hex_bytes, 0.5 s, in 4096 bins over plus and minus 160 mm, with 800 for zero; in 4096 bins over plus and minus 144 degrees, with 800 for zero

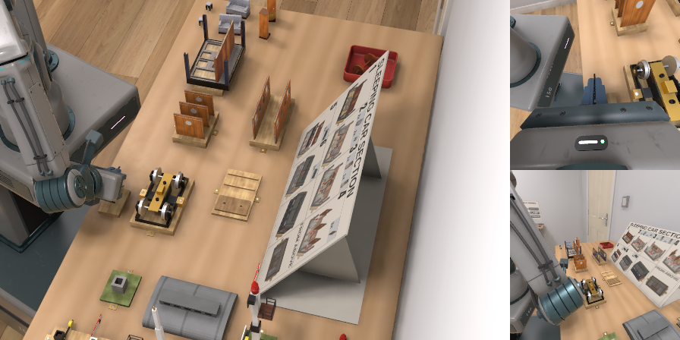R -297 1153 945, 21 67 71, 95 4 -32, 2. Camera 1190, -1 77 64, 100 1 0

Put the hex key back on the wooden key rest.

76880487A80883A7D7FF2
